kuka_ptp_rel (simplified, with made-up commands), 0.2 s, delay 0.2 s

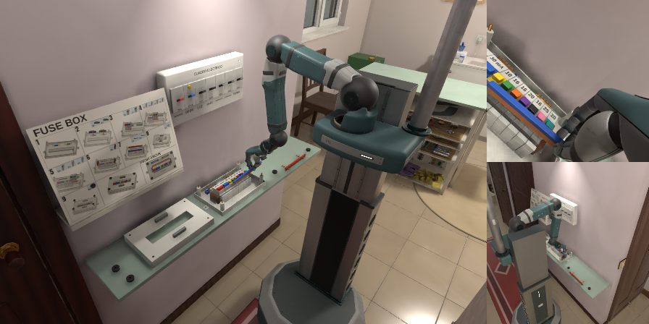R joints 92 70 122 -52 -3, 47 -413 97, -2 -5 -100, 1 -100 5, 4, tips 15 37 125, 21 57 125, 4 57 125. Torso joints 888. Base. Camera 991 342 936, -63 -54 -56, -66 75 3

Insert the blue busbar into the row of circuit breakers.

PTP_REL {A1 0.42, A2 1.79, A3 -1.44, A4 -0.43, A5 -0.34}
GRIP(0.0)
